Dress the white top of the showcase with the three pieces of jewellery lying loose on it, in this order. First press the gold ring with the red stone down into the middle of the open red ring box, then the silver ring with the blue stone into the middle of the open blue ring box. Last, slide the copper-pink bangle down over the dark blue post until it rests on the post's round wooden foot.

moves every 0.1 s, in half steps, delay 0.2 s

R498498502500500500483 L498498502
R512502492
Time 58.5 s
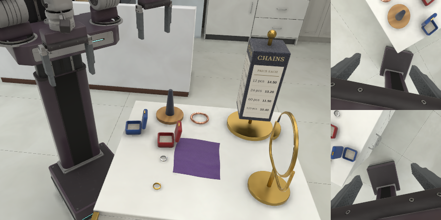C535 R430599432500600500421500439110e387508473 L488591505500600500421500439110e445499546

R533506476500500500466
R557512457493498495500
R576518441481494484483
R585522434474492477500
R586522432470492476483
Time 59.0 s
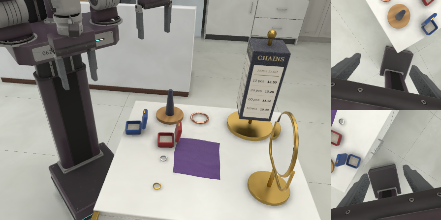C535 R439601425502600497422500438062e392513470 L488591505500600500421500439110e445499546

R586522432470492474500
R588522433471492472500
R588524433471492472500
R588524433470492474500
R588524433471492472500
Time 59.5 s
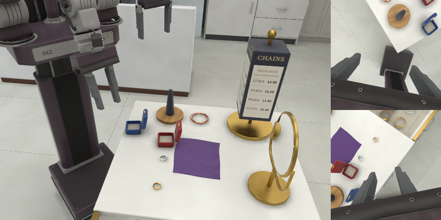C535 R460607409522595476426500433042e399521465 L488591505500600500421500439110e445499546

R585526434471492472500
R583528436473492471500
R580528439473492471500
R566530449478494478500
R552532463
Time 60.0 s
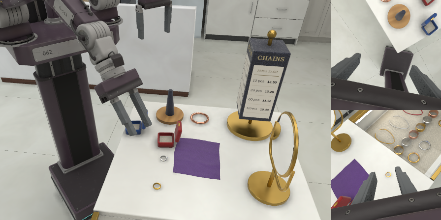C535 R485616390547577456431500427042e407536459 L488591505500600500421500439110e445499546

R531524477
R512510490
hold
hold
hold
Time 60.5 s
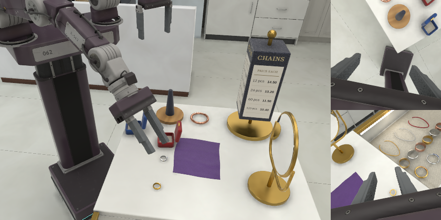C535 R495622383553570452433500426042e412553455 L488591505500600500421500439110e445499546

hold
hold
R496498501
R495498503
hold
hold
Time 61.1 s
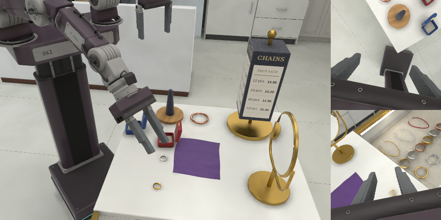C535 R495622383553570452433500426042e412553455 L488591505500600500421500439110e445499546

hold
L498500502
R498506502e498508500 L498508502e502508498
R498520502e498522500 L498520502e500522498
R498534502e500536498 L498534502e500536498
R498544500e500546498 L498546500e503542496
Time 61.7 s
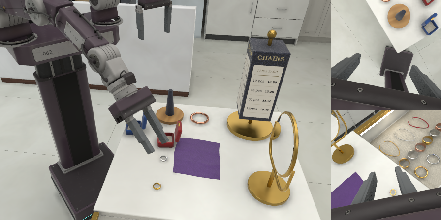C535 R494622383553570452433500426042e412553455 L488592505500600500421500439110e445499546

R498548500e500548498 L498548500e503542496
R498544502e500544498 L498544502e502542498
R498538502e500540500 L498540502e500542500
R498536502e500540500 L498538502e500542500
R498538502e500542500 L498538502e500542500
